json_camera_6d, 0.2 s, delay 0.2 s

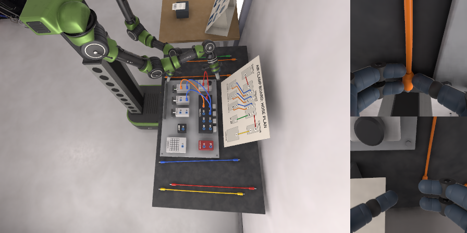R 300 -294 1216, 44 23 87, -7 -95 29, 24, tips 0 -21 130, 12 20 130, -12 20 131. L -57 -308 1386, -22 23 95, -14 95 -27, 7, tips 0 12 130, 12 -11 131, -12 -12 131. Base. Camera 2014, -11 -33 -94
{"right": {"position": [0.300, -0.294, 1.216], "rotation": [-0.896, 0.187, 0.403, -0.069, -0.955, 0.290], "gripper": 0.024, "thumb": [0.000, -0.021, 0.130], "index": [0.012, 0.020, 0.130], "middle": [-0.012, 0.020, 0.131]}, "left": {"position": [-0.057, -0.308, 1.386], "rotation": [0.965, 0.188, 0.182, -0.136, 0.954, -0.266], "gripper": 0.007, "thumb": [0.000, 0.012, 0.130], "index": [0.012, -0.011, 0.131], "middle": [-0.012, -0.012, 0.131]}, "base": [0.000, 0.000, 0.000]}

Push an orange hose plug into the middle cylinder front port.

{"right": {"position": [0.300, -0.294, 1.215], "rotation": [-0.896, 0.186, 0.403, -0.069, -0.955, 0.289], "gripper": 0.025, "thumb": [0.000, -0.022, 0.130], "index": [0.012, 0.020, 0.131], "middle": [-0.012, 0.020, 0.131]}, "left": {"position": [-0.057, -0.308, 1.388], "rotation": [0.964, 0.190, 0.184, -0.137, 0.954, -0.266], "gripper": 0.000, "thumb": [0.000, -0.003, 0.120], "index": [0.012, -0.002, 0.125], "middle": [-0.012, 0.000, 0.125]}, "base": [0.000, 0.000, 0.000]}
